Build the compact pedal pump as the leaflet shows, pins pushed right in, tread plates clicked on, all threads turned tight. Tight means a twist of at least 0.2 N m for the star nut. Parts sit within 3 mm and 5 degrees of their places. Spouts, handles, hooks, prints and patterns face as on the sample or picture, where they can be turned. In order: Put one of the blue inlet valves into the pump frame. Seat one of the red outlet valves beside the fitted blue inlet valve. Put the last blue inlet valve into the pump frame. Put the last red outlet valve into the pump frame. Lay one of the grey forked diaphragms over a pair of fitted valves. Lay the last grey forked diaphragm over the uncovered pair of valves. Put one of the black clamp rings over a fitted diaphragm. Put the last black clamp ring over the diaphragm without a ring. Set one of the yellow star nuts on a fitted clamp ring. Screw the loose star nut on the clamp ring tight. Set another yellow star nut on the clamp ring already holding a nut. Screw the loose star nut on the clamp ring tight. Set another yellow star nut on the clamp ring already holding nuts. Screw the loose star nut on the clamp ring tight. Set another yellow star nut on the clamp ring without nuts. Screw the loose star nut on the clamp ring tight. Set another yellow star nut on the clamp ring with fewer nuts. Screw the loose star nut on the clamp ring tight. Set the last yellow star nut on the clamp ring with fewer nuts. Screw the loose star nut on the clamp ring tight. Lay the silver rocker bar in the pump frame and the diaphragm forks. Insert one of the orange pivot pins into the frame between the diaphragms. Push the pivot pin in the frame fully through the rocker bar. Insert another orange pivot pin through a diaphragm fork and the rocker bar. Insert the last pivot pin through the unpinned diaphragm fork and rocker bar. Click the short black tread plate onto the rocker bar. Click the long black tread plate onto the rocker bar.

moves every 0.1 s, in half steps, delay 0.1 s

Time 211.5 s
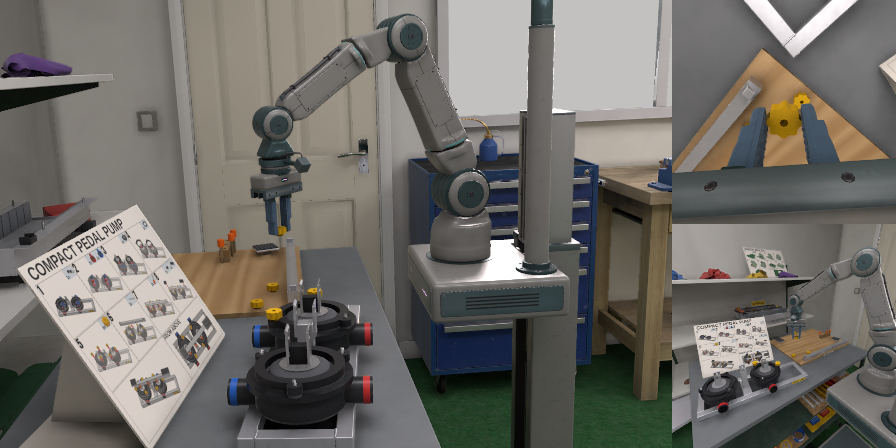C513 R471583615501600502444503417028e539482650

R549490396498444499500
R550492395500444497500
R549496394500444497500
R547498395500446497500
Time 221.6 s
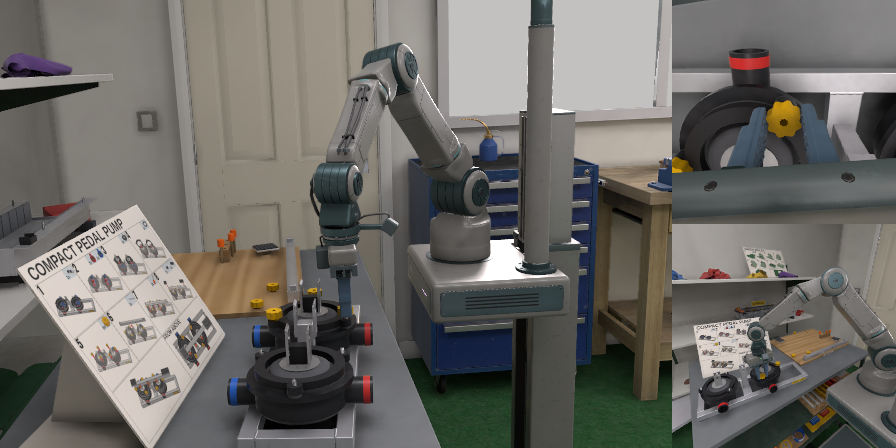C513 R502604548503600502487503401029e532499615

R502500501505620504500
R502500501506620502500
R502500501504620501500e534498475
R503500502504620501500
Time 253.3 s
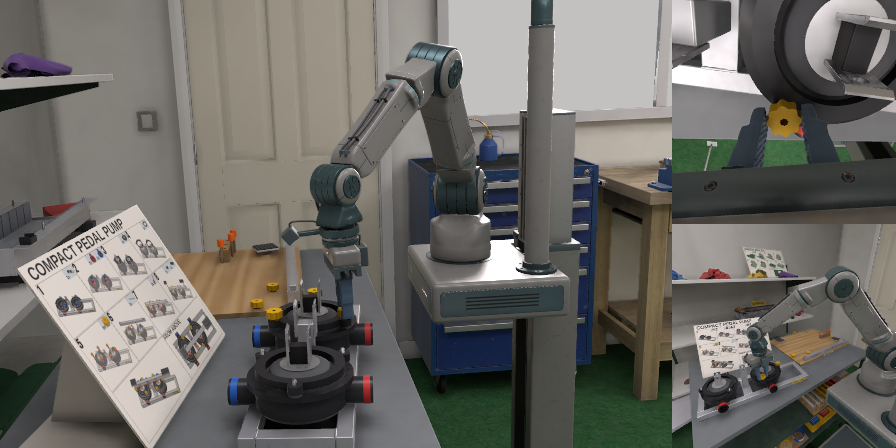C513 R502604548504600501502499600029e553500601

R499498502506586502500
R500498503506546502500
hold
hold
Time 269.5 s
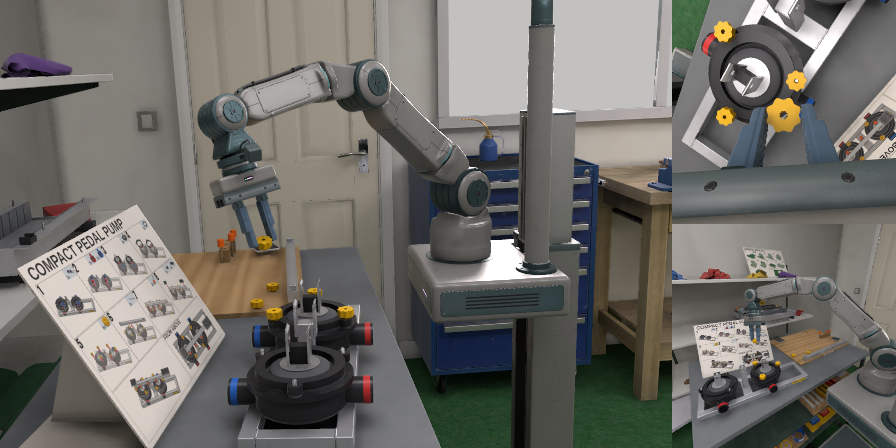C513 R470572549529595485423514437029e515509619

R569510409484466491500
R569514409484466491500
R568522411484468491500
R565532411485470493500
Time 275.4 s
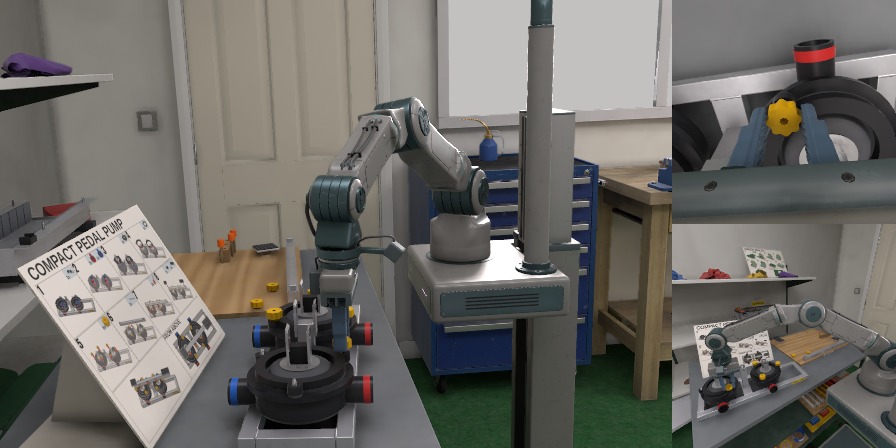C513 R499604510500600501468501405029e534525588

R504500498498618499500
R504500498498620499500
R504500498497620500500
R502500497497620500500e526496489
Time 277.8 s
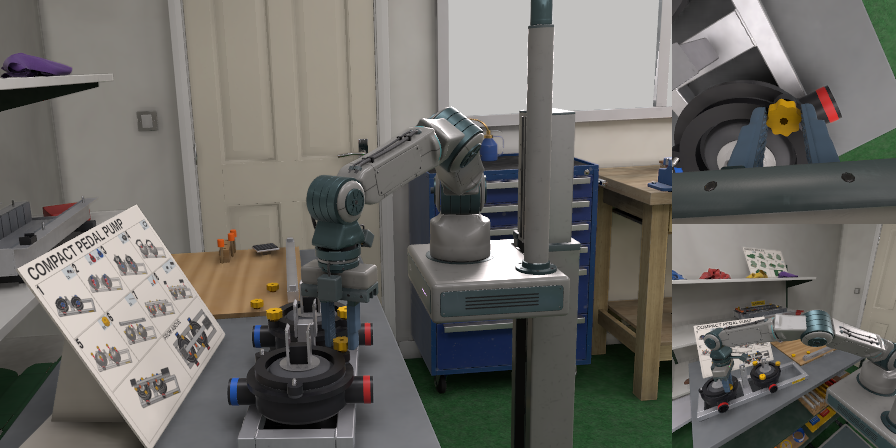C513 R499603510500600500588500453029e554531577

hold
R506502499500500500510
R506502499500500500505
hold
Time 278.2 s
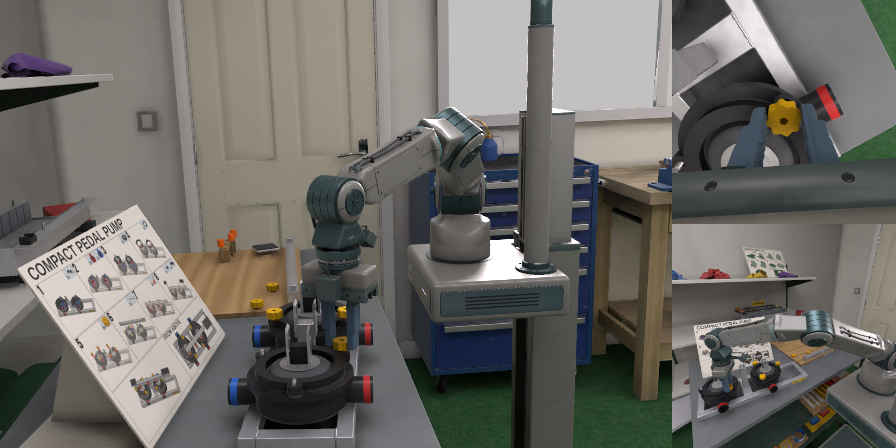C513 R499604510500600500588500452037e555531577

hold
R503500500500490500500
R503500500500450500500
R503500500500406500500
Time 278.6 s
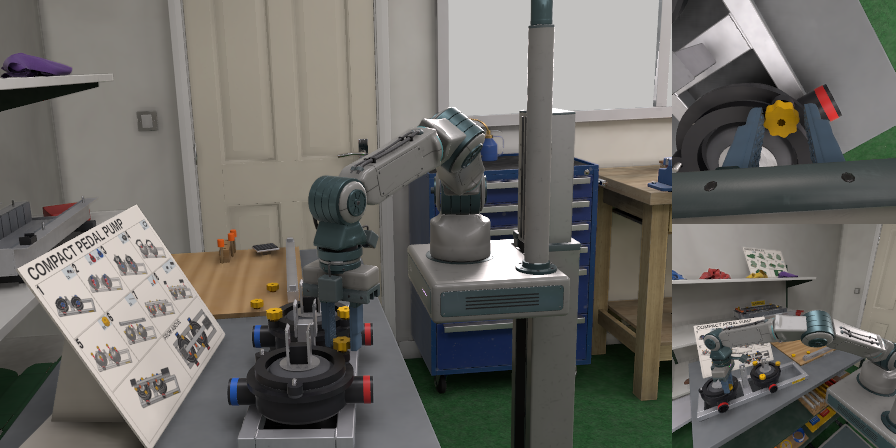C513 R499604510500600501590501457034e555531577

R501500498498380499500
R501500498500374500500
R500500500500374500500
R500500500500376500500
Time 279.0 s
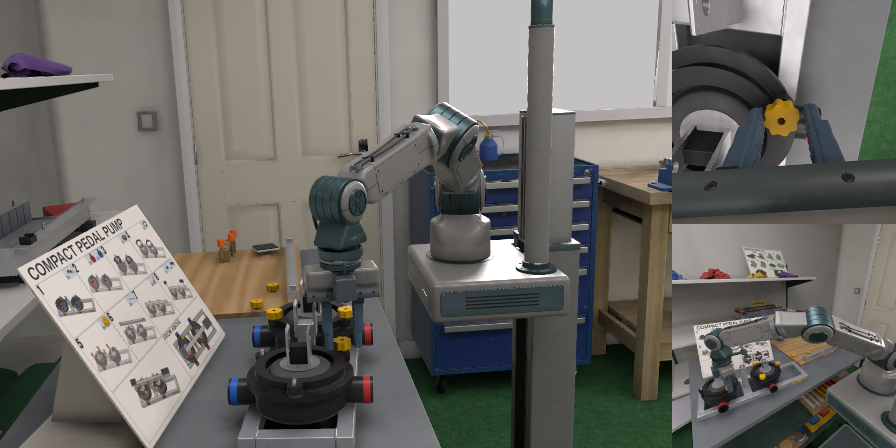C513 R500604509499600500593501537034e551528579

R499498502501378498500
R499498502501378498500
R499498502500378500500e486492509
R499500502500376500500
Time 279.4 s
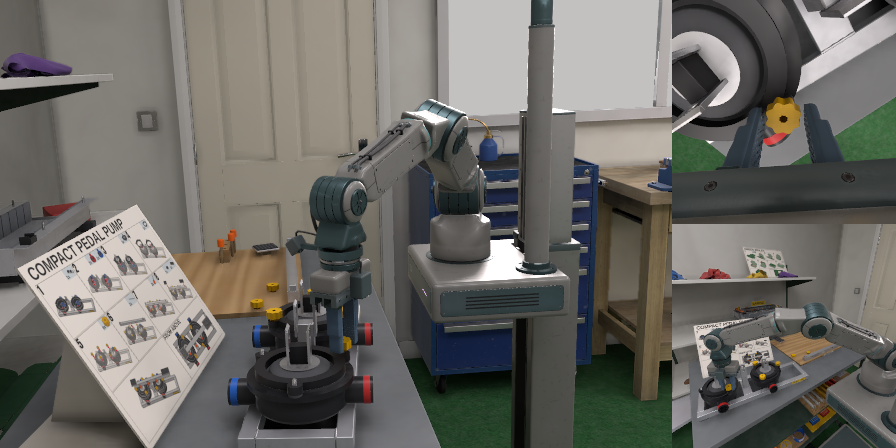C513 R500604510500600500532500595034e547526581

R499500502500376500500
R497500500500378500500
R499500502500378500500
R500498500500378500500
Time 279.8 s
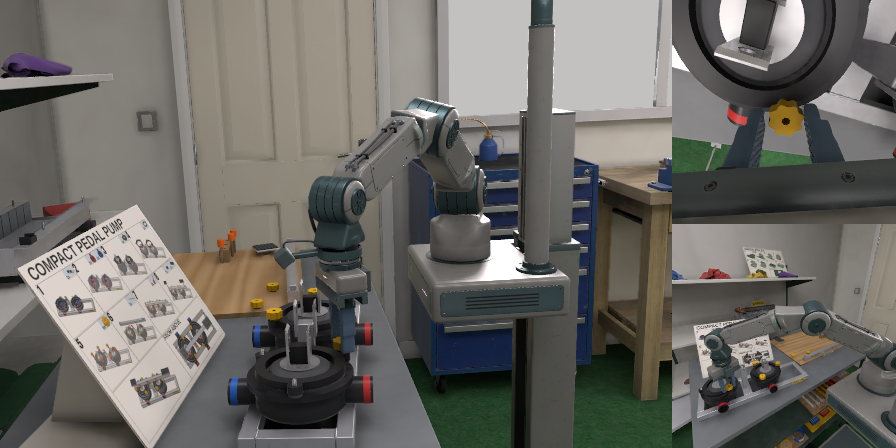C513 R499604510500600500448500585034e543525583

R500498500500378500500
R499500502500378500500
R499500502499376502500
R500500500499376502500e487498507
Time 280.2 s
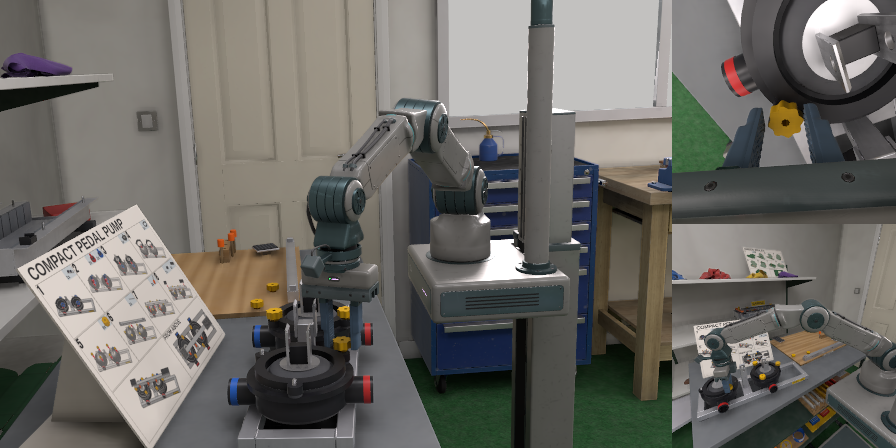C513 R500604510500600500401500515034e539524586

R499498502502378501500
R500500500502378501500
R497500500500378500500
R499500502500378500500
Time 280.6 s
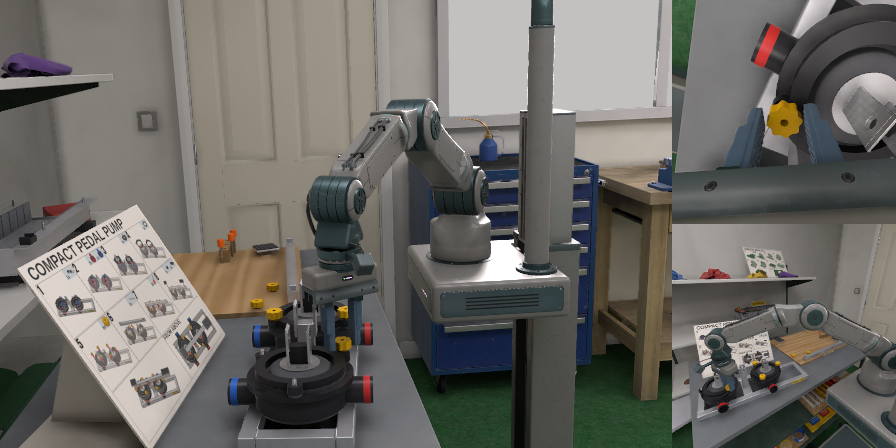C513 R499604510500600500425500434034e535525587

R499500502500378500500
R500500500502376501500
R500500500500376500500
R500500500500386500500
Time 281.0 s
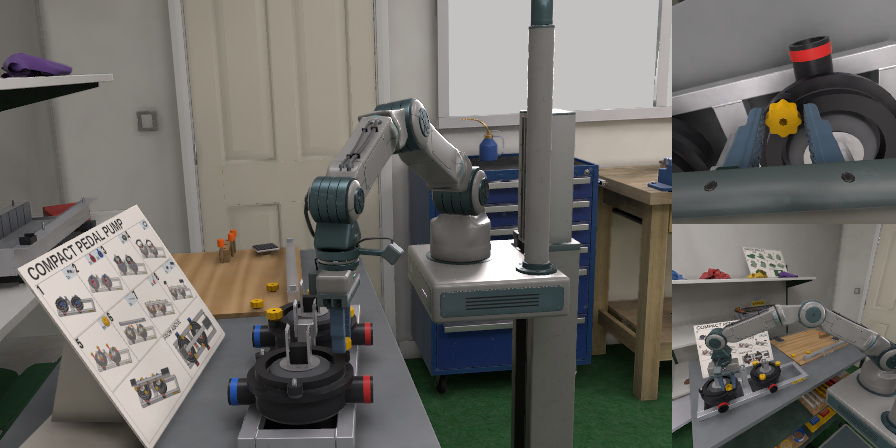C513 R499604510500600501503501400034e531526589

R499500502500426500500
R500500500499470502467
hold
hold
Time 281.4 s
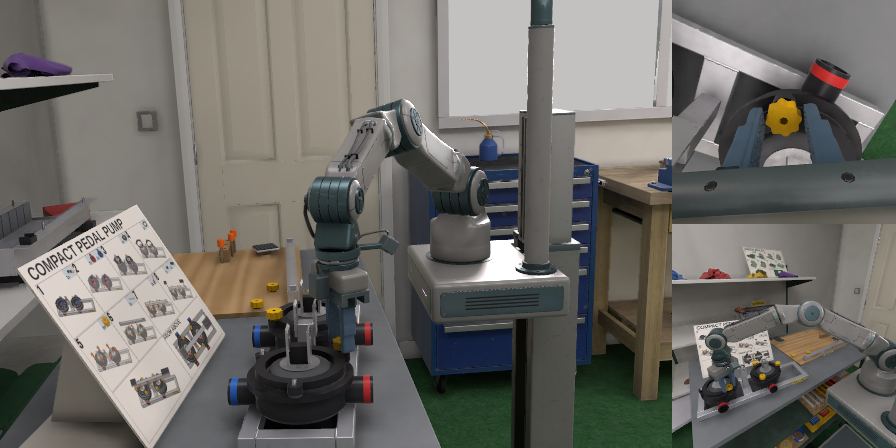C513 R499604510500600500545500411029e529526590

hold
R500498500500508500500
R500498500500548500500
R500498500500594500500
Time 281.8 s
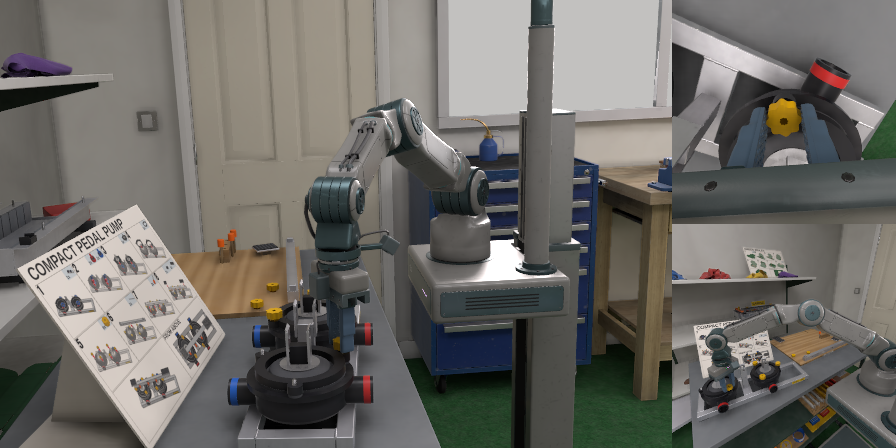C513 R499604510500600500541500409029e530526590

R502498501498618499500
R502498501498622499500
R501498498498622499500e525496487
R501498498498622499500
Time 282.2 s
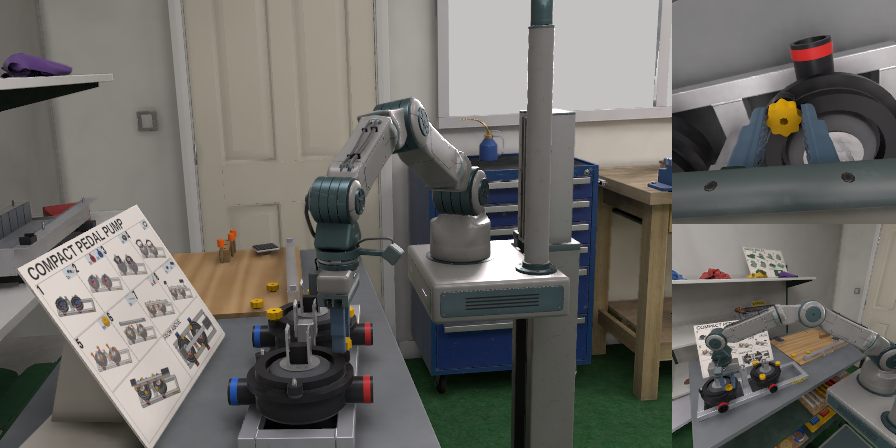C513 R499604510500600501461500408029e534525588

R501498498498624499500
R501498498498624499500
R501498498497622500500
R501500496497622500500
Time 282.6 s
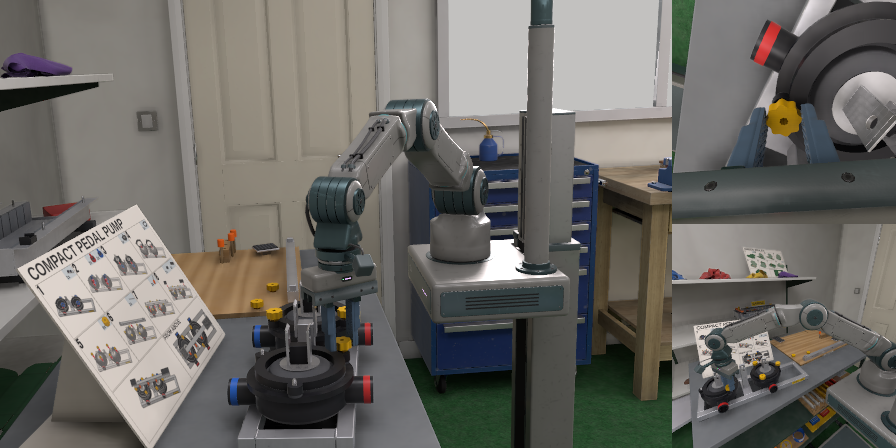C513 R499604510500600501404500471029e538525586

R501500496497622500500
R500500497497624500500
R500500497497624500500
R500500497499622502500
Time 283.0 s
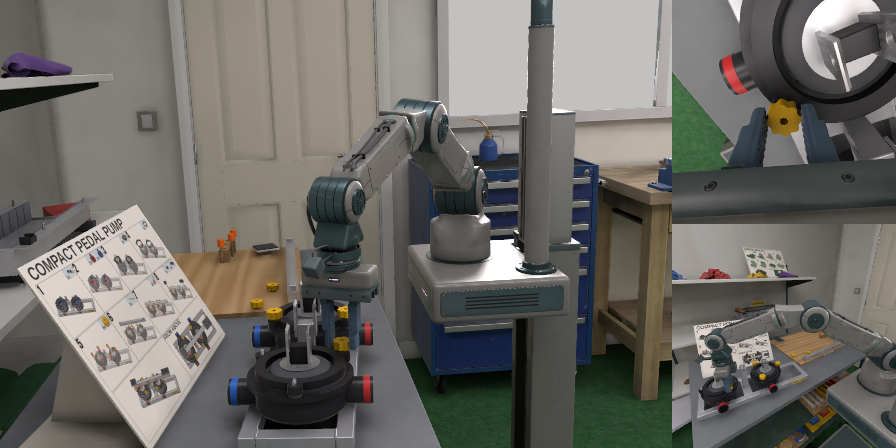C513 R499604510500600501416500554029e542525584

R500500497499622502500e525506487
R500500497499622502500
R500500497499624502500
R498500499499624502500
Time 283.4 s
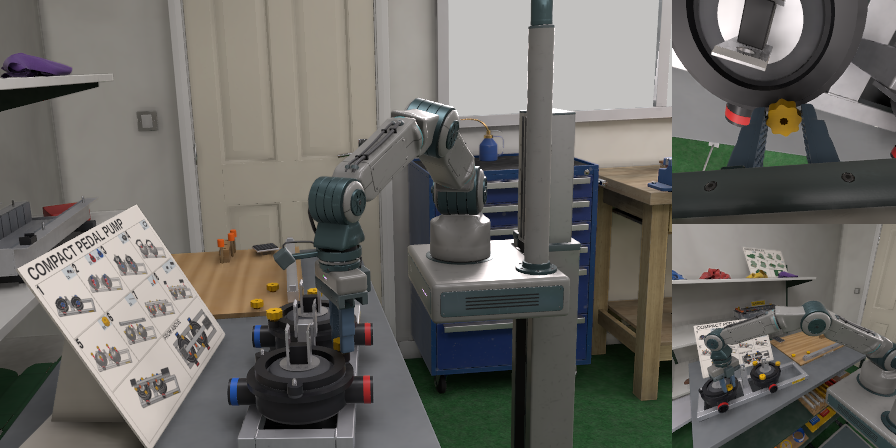C513 R499604510500600501487499599029e546526582

R500500500499622502500
R500500500499622502500
R500500500500624500500
R500500500500624500500e523514487
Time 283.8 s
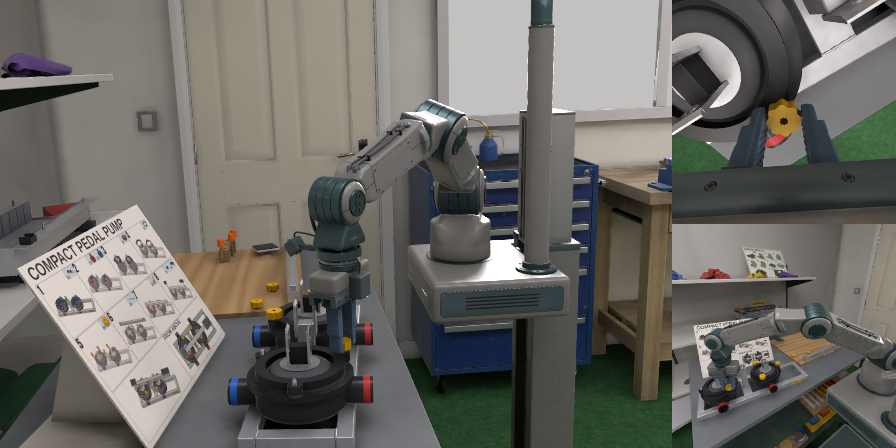C513 R499604510500600500568500573029e549528580

R502500501500622500500
R502500501500622500500
R502500501500622500500
R503500502500616500500
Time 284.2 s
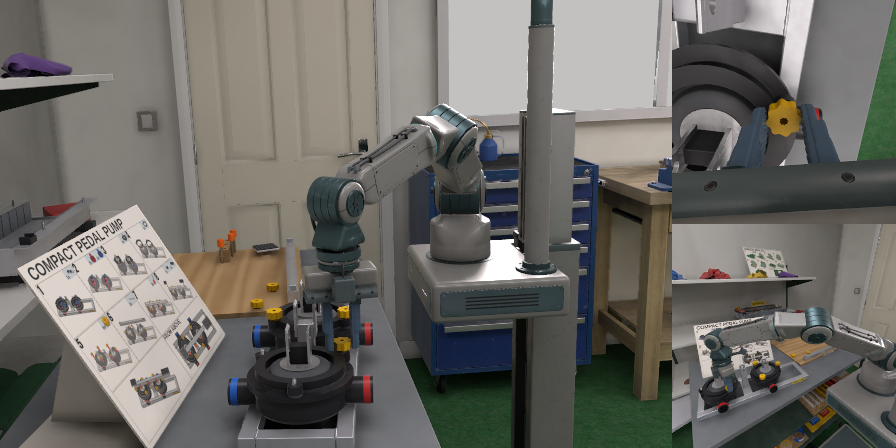C513 R499604510500600500600500495029e553530578

R503500502500576500500
hold
hold
hold
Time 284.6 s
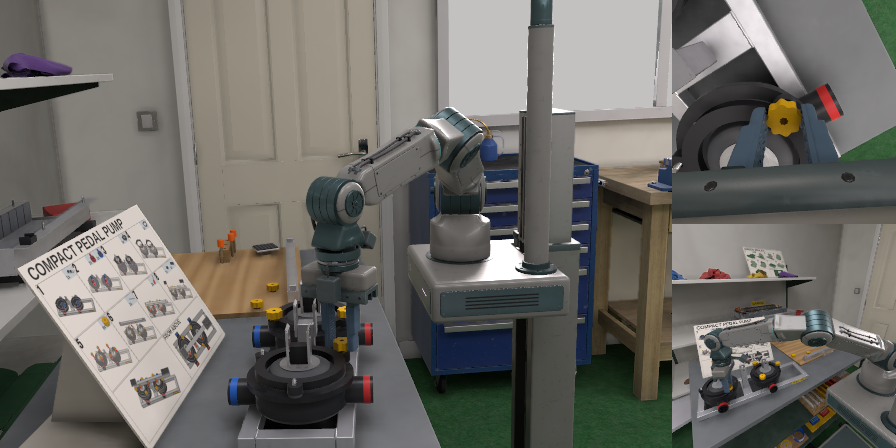C513 R499604510500600500588500452029e554531577

R503500502500500500510
R503500502500500500504
hold
hold
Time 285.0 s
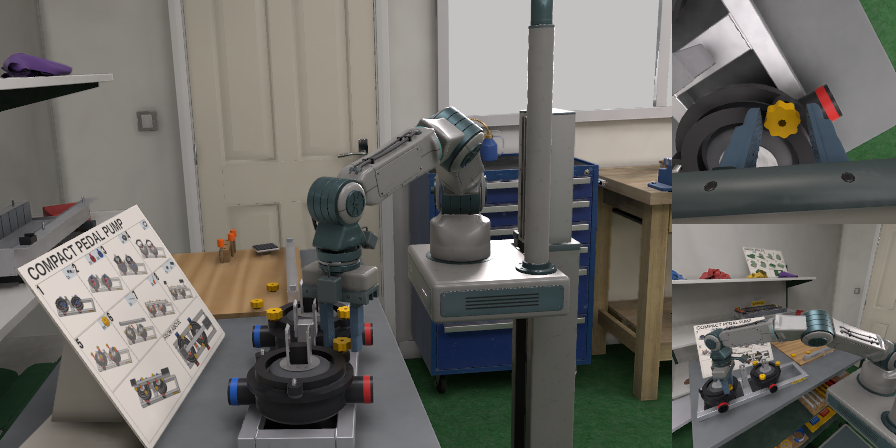C513 R499604510500600500588500452033e555531577

R500500500500472500500
R500500500500426500500
R500500500500392500500
R500500500500378500500
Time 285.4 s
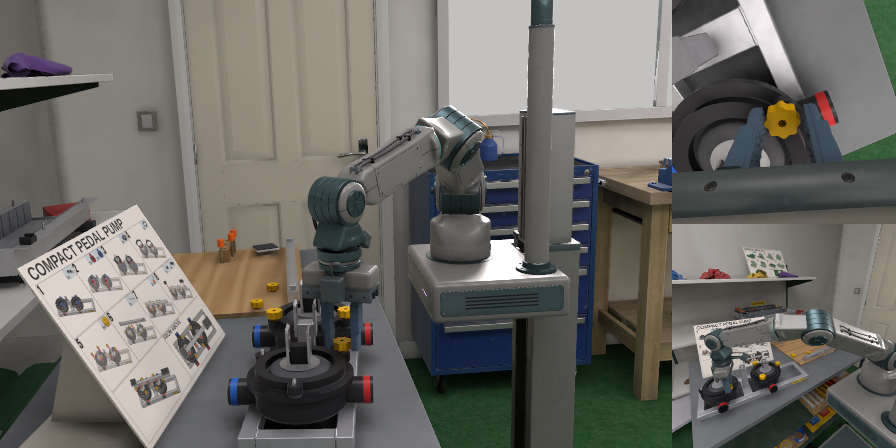C513 R499604510500600500599500483033e553530578

R500500500500376500500e490492507
R500498500500378500500
R500498500500378500500
R499498502500378500500
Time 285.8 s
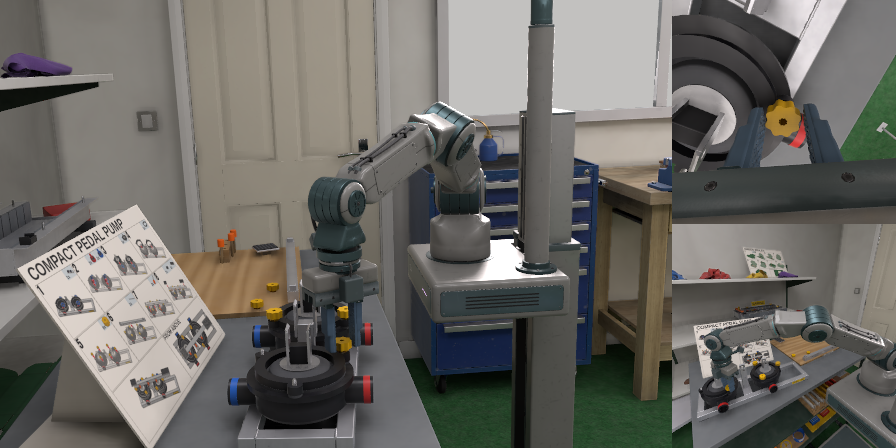C513 R500604510500600500576500564033e550528580

R496500502500376500500
R500500500500376500500
R500500500500378500500
R500498500500378500500
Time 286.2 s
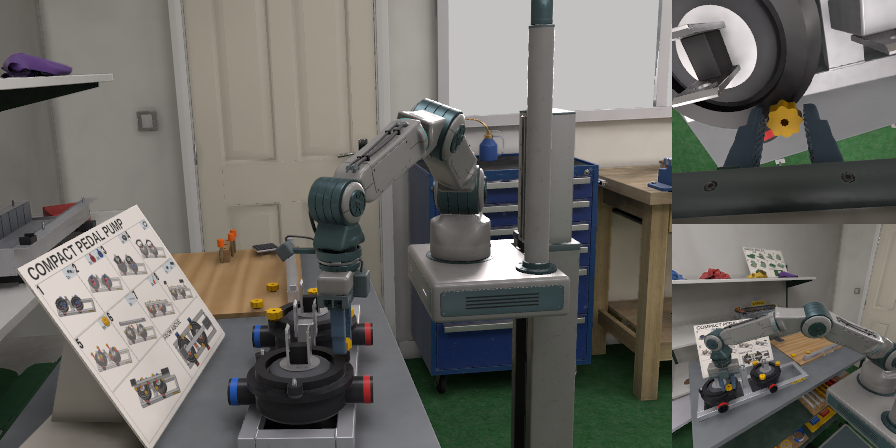C513 R499604510500600500499500600033e546526582

R499500502500378500500
R499500502500378500500
R499500502500378500500
R499498502502376501500e485500506
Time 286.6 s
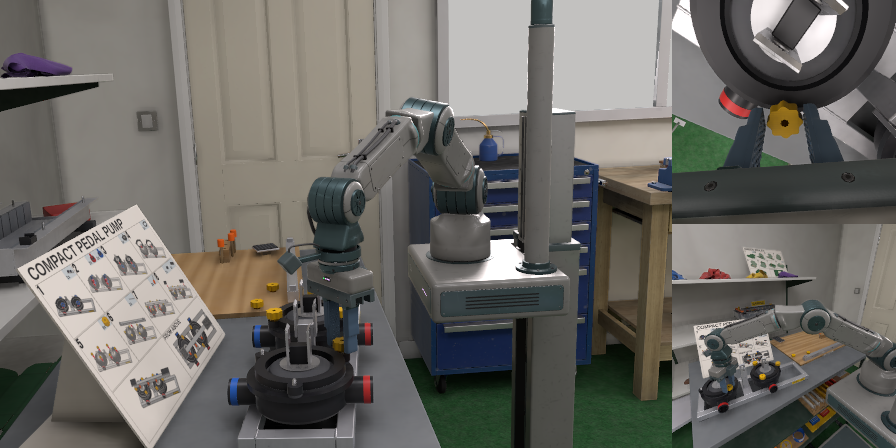C513 R499604510500600500423500564033e541525584

R500498500502376501500
R501500498500378500500
R498500499500378500500
R496500502500378500500
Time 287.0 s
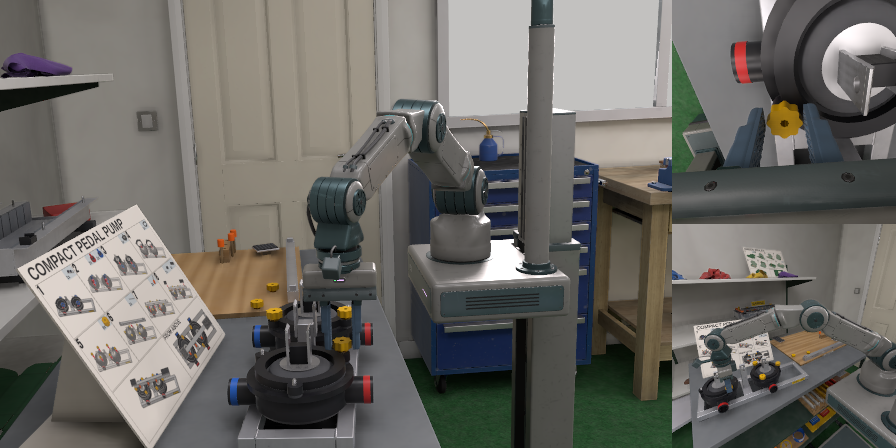C513 R499604510500600500402500482033e537525586

R499500502500378500500
R499500502500378500500
R500500500500376500500
R500498500499376502500
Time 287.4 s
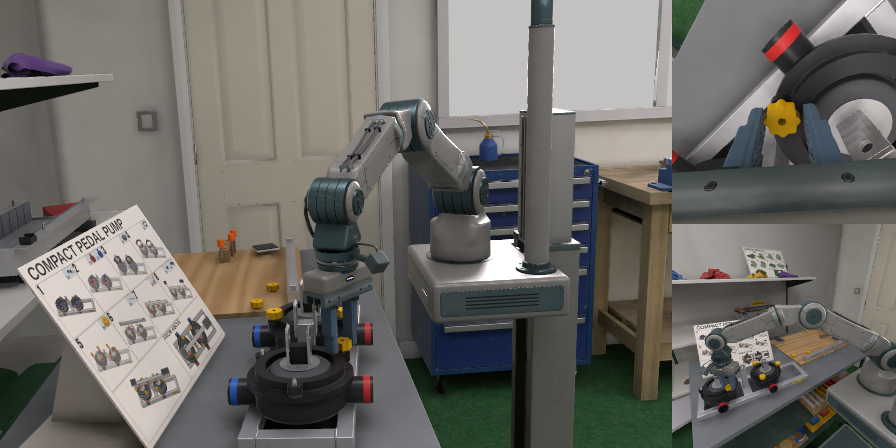C513 R499604510500600500450500413033e533525588

R500498500499378502500
R499498502500378500500
R500502500502404501500
R500502500500450500500
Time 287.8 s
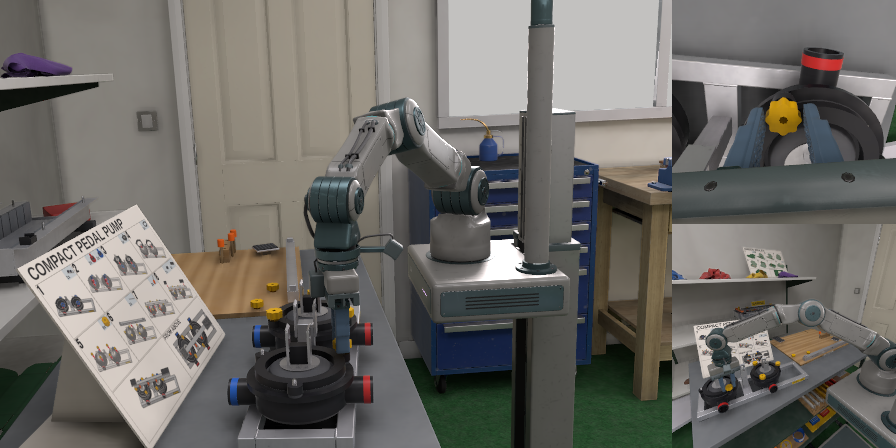C513 R499604510500600500533500406033e529526590

R502500501500486500467
hold
R500500500500500500500
hold
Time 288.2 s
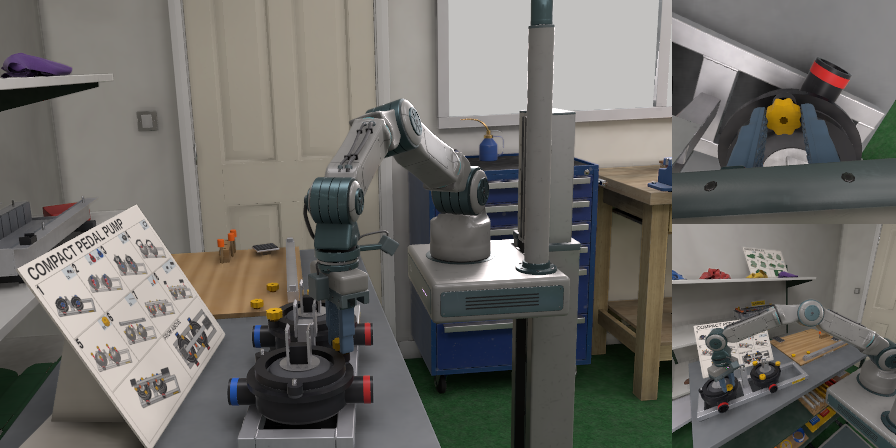C513 R499604510500600500545500411029e528526590

R499500502500526500500e511496496
R500500503500572500500
R502500501500608500500
R502500501500622500500
